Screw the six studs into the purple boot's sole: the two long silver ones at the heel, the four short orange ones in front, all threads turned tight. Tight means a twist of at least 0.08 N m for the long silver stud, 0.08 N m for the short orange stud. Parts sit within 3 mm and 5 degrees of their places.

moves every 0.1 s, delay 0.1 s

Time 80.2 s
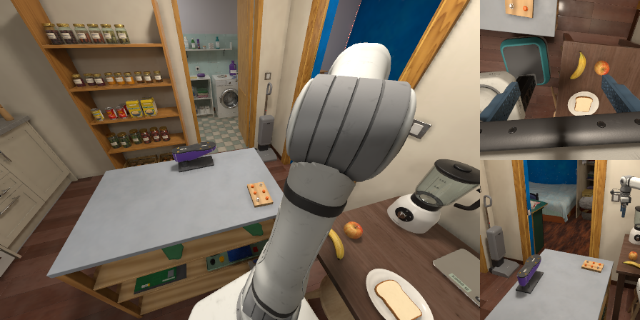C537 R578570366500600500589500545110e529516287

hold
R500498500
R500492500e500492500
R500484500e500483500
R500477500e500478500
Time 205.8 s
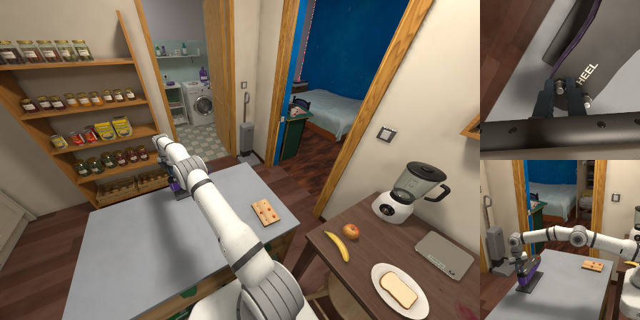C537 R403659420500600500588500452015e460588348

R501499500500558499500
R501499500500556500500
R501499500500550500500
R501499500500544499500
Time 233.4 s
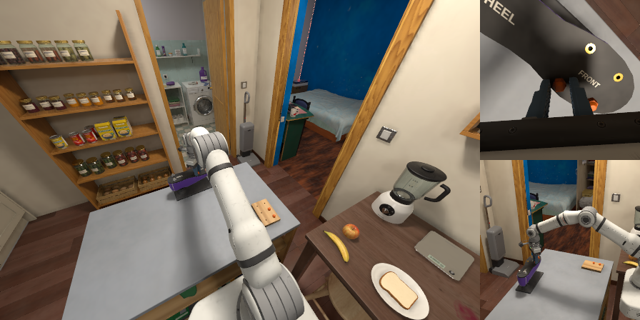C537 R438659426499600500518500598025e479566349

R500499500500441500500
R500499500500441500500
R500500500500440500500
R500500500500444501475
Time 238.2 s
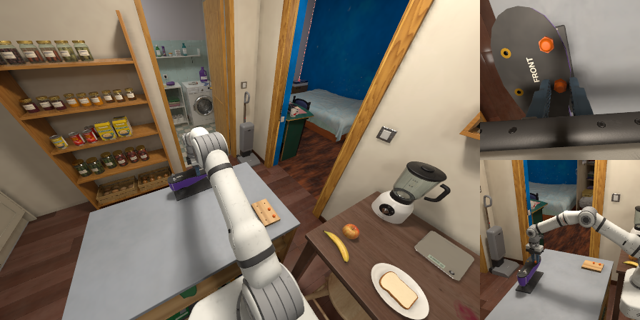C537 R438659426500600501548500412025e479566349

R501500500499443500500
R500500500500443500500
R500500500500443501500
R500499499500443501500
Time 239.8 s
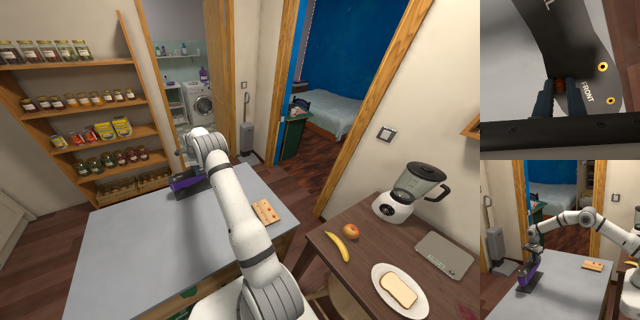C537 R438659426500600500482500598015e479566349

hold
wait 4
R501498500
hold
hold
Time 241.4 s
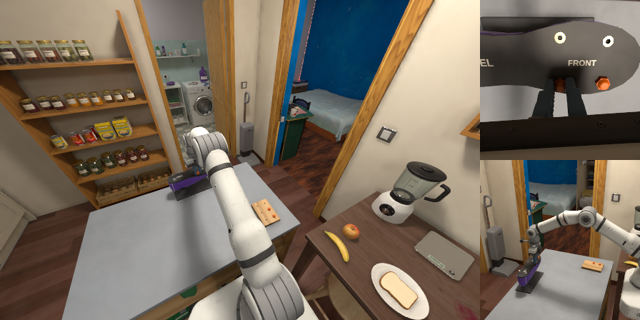C537 R438659426500600500588500548015e479566349

R501498500500556500500
R501498500500556500500
R501498500500556499500
R501498500500556499500
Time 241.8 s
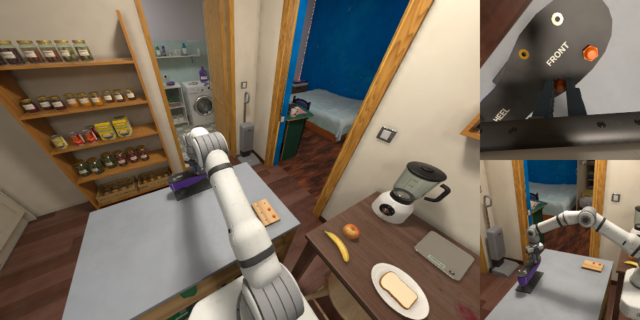C537 R438659426500600500595500469015e479566349

R501498500500556499500
R501498500500556499500
R501498500500556499500
R501498500501555499500
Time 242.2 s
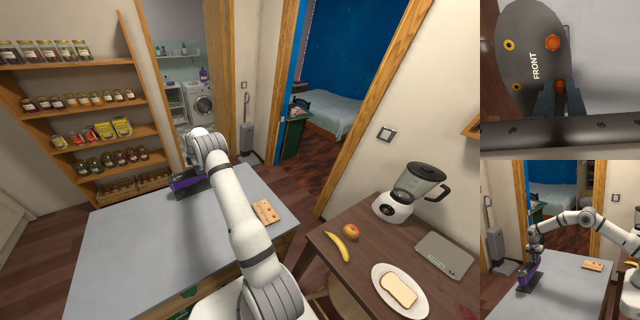C537 R438659426500600500542500409015e479566349

R501498500501550499500
R501498500500544499500
R501498500500536500500
R501498500500530500500
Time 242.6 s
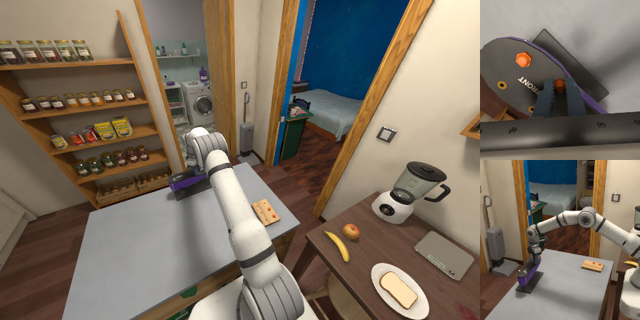C537 R438659426500600500474500403015e479566350

R501498500500522499500
R501498500500516499500
R501498500500509500500
hold
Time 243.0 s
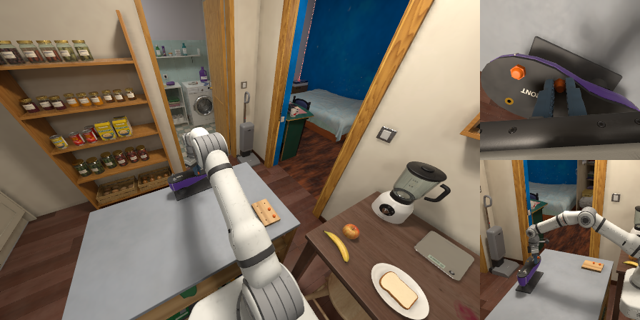C537 R438659426501600499448500415015e479567350

hold
R501498500501501500510
hold
hold
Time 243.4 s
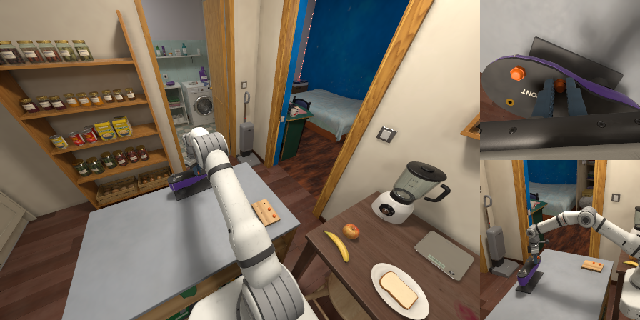C537 R439659426500600500446500416020e479566349

hold
hold
hold
hold
hold
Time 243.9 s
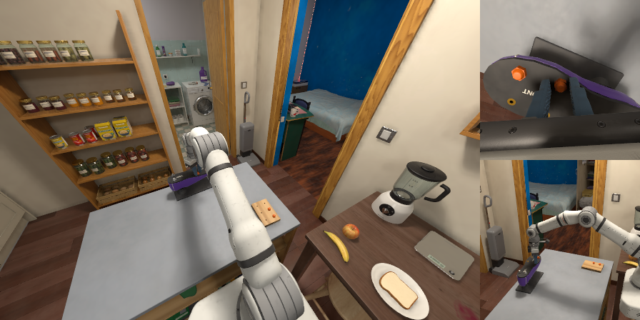C537 R439659426500600500446500416025e479566349

hold
R500501500
hold
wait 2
R500490499
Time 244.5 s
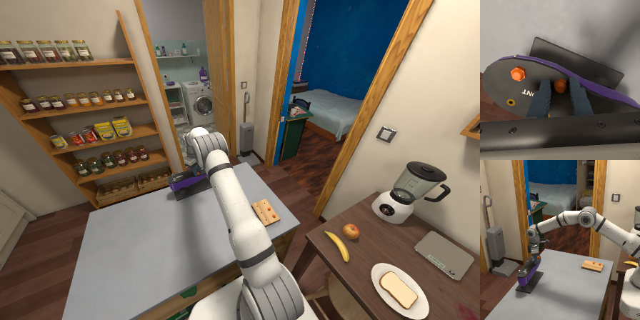C537 R438659426500600500446500416025e479566349

R501481499500499500500
R509475496500492500500
R520476492500484500500
R538482485499477500500
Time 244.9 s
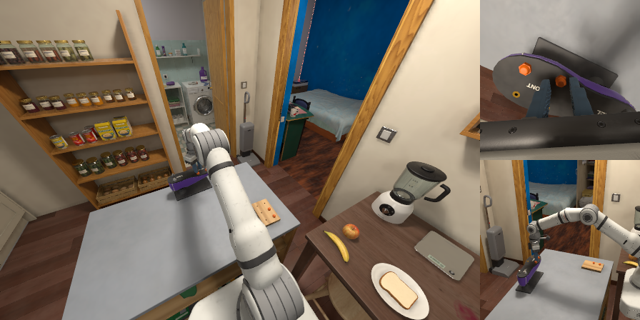C537 R441652425500600500453500412025e481562348

R552491479499471500500
R560499475500469500500
R562505474500468500500
R563510474499468500500
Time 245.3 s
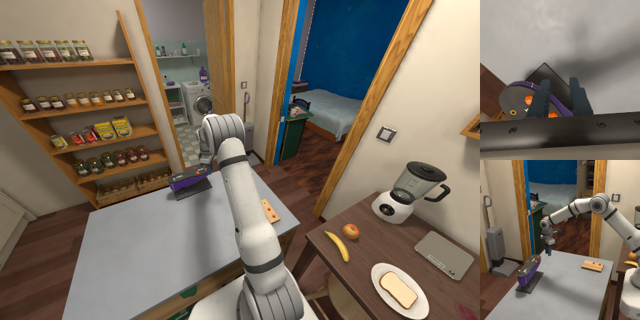C537 R463649416500600501493501400025e491548341

R563513475499468500500
R562515475500468500500
R562516474500468499500
R561518474500468499500
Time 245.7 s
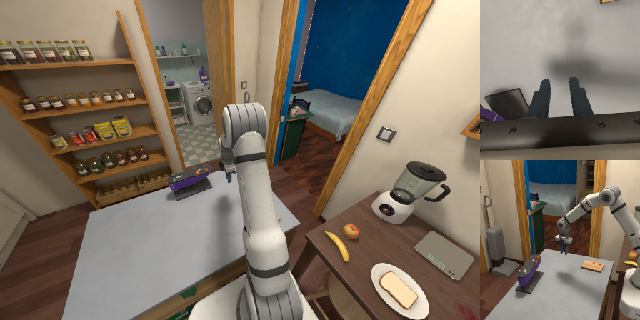C537 R489655406500600501539501408025e504539335

R561519475500468500500
R560521476499469500500
R560523476499469499500
R558526476500468499500
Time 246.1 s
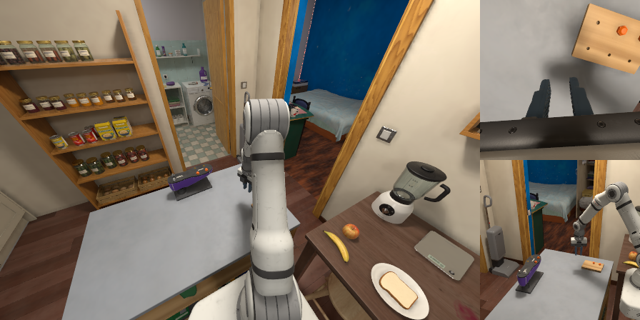C537 R515664395500600500576500435025e516535333

R556528477500468500500
R550529480500470500500
R541529483500474499500
R526524489500480499500
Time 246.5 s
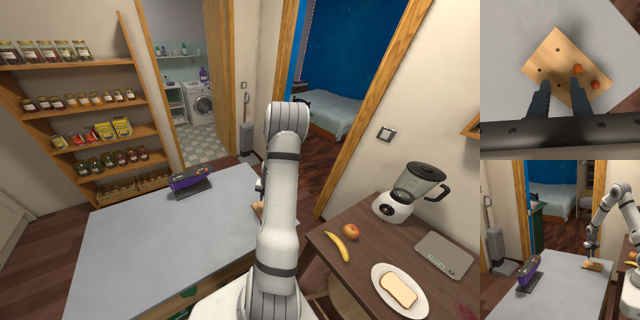C537 R538676386499600501597501474025e529538336

R513518494500486499500
R505510499500493500500
hold
hold
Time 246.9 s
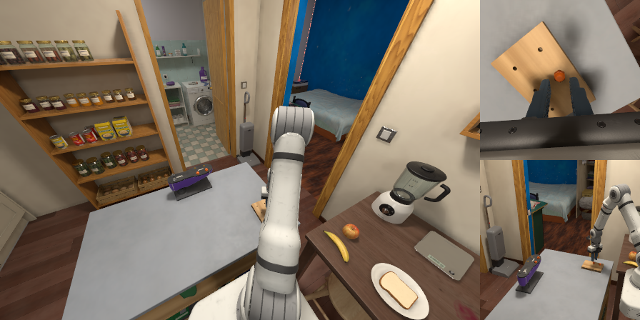C537 R543682384500600500600500491025e534542340

hold
R499505500
R500510500
R500513500
R500513500
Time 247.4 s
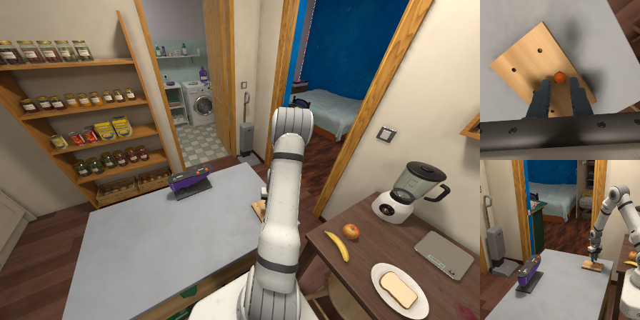C537 R543684384500600500600500491025e534543341

R500510500
R500506500
R500503500
hold
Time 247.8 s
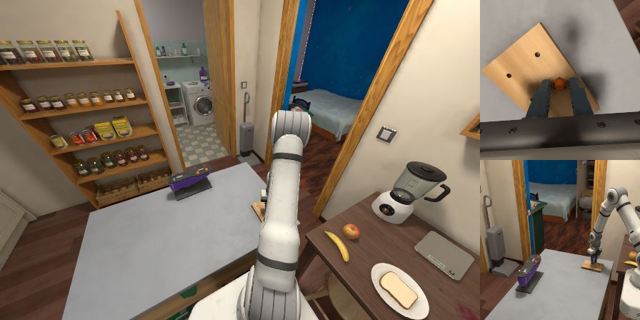C537 R543689384500600500600500491025e535546344

hold
R500499500500500500475
hold
hold
hold
